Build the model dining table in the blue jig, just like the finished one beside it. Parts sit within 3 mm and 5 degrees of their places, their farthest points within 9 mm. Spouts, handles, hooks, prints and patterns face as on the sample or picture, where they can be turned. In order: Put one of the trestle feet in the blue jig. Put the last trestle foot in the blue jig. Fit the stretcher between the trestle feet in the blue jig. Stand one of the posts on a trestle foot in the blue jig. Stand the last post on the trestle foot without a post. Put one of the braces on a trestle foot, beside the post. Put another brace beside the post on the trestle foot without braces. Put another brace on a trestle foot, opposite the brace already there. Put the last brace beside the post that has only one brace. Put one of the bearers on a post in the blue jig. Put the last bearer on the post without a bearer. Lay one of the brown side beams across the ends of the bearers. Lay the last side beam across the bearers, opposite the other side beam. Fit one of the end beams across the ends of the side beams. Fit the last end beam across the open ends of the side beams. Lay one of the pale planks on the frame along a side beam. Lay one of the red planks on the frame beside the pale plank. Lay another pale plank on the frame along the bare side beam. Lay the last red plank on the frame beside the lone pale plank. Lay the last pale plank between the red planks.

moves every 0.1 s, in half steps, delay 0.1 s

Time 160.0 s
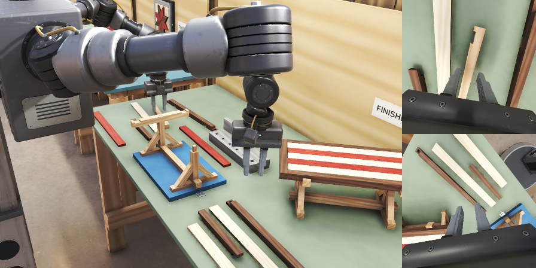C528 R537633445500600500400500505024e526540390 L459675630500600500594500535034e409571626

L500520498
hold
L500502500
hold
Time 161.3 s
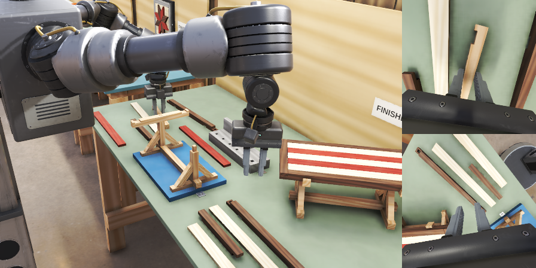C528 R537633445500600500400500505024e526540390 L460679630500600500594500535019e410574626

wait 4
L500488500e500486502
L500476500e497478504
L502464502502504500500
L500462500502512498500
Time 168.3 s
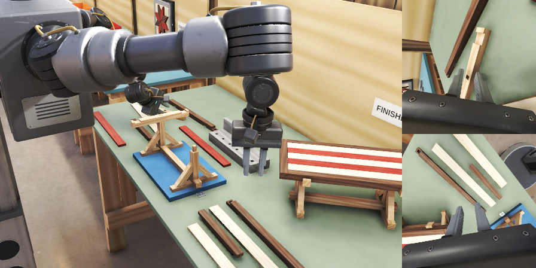C528 R537633445500600500400500505024e526540390 L466674632542562567467579448024e402584626

L499496496
hold
hold
hold
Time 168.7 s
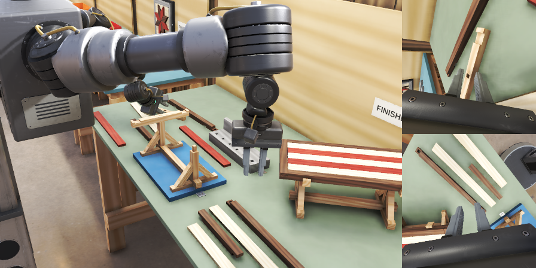C528 R537633445500600500400500505024e526540390 L466673631542562567467579448024e401584626

L500496502496500501500
L501492504491500506510
L501492506481500513500
L500494510472500517500
L498496510466500520500
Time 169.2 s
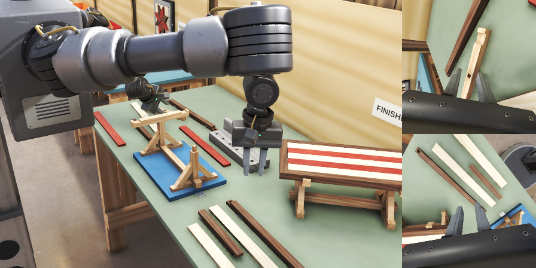C528 R537633445500600500400500505024e526540390 L466672632539567563464574443034e399584627

L496494511465500522500
L498494510463500524500
L499496508463500524500
L499496508463500522500
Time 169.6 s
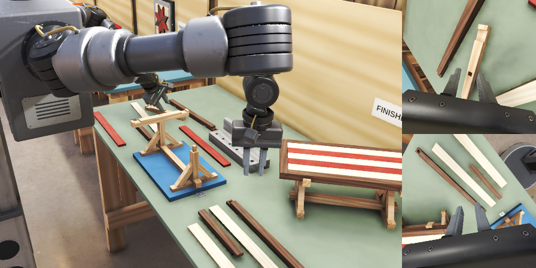C528 R537633445500600500400500505024e526540390 L466672634528585545455553428034e398579628

L497496507465500522500
L498494510465500522500
L499494508465500524500
L499494508467500522500
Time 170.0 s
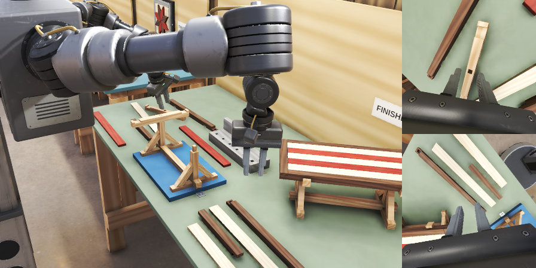C528 R537633445500600500400500505024e526540390 L465671636515596523449527418034e402576628

L499494504470500519500
L497496504477500514500
L498496502486500510500
L498496502493500505500
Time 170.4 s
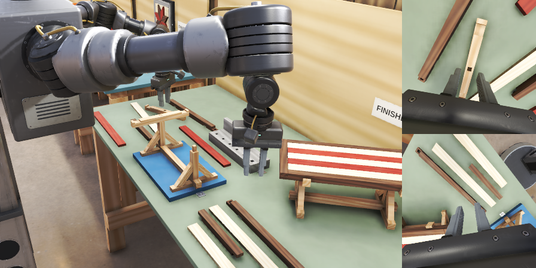C528 R537633445500600500400500505024e526540390 L465670637502600503447503415034e410574626

L500498500
hold
hold
L500508500
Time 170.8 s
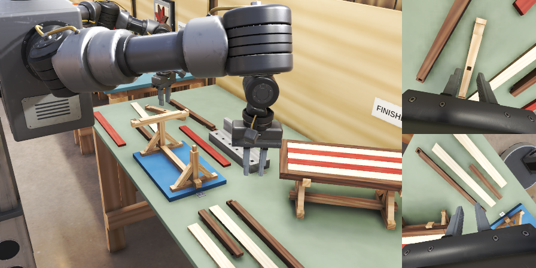C528 R537633445500600500400500505024e526540390 L465669637500600500447499415034e412574625

L500518500
L498530500
L498540500
L498544498
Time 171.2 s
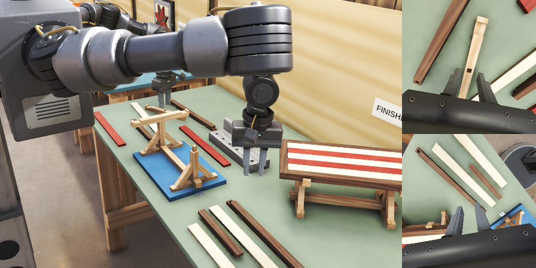C528 R537633445500600500400500505024e526540390 L465673637500600500447499415034e412576624

L500540498
L500530500
L500520500
hold
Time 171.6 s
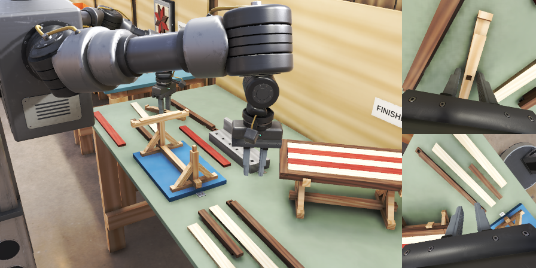C528 R537633445500600500400500505024e526540390 L465681637499600500447499415034e414581622

hold
hold
L500500500500500498466
hold
hold
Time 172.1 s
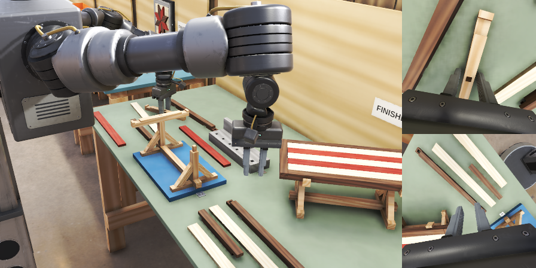C528 R537633445500600500400500505024e526540390 L465681637500600500447500415033e414581622

hold
hold
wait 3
L500490500
L500478500
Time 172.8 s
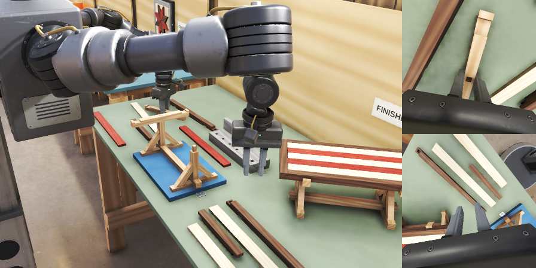C528 R537633445500600500400500505024e526540390 L465681637500600500447500415019e414581622

L501462494500498500500
L503454486500496502500
L508452467500492500500
L514456446500488500500
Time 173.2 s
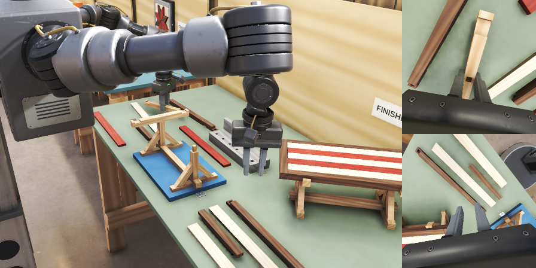C528 R537633445500600500400500505024e526540390 L465674635500600500448500414019e412578624

L521452422500484500500
L525448411500480502500e521472496
L526446403500478500500e530454493
L527444399500478500500e539444489
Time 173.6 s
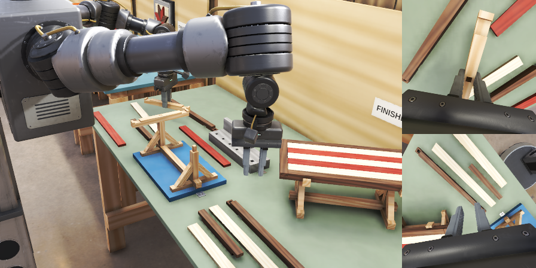C528 R537633445500600500400500505024e526540390 L469664620500600500459500409019e413574624

L525444397498478500500e546440484
L525444399498476502500e551442477
L527444399498476502500e557434470
L527444399500476500500e560440460
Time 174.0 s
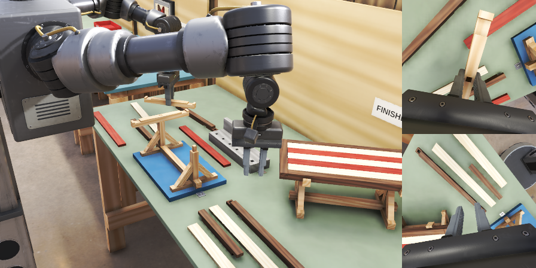C528 R537633445500600500400500505024e526540390 L474654600500600500473500404019e421562621

L527444399500476500500e556438460
L525446399500476500500e558442452
L527450397500476500500
L528458393500476500500e562460440
